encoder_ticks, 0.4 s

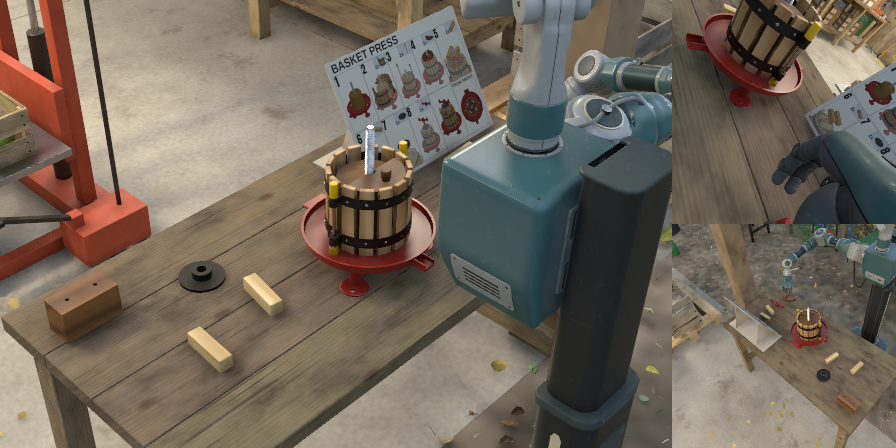R joints 110 103 -129 88 123 -55 -72, 361 -511 141, -1 2 -100, 76 65 0, 33, tips 15 23 124, 24 71 126, 6 71 126, -10 40 66, -22 39 59. Torso joints 697. Base. Camera -572 988 1258, 57 -57 -59, -71 -71 0
3304,3225,584,3045,3453,1427,1232,33,15,23,124,24,71,126,6,71,126,-10,40,66,-22,39,59,697,0,0,2048

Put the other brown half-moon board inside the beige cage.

3188,3101,565,2819,3671,1295,870,33,15,23,124,24,71,126,6,71,126,-10,40,65,-21,39,59,697,0,0,2048
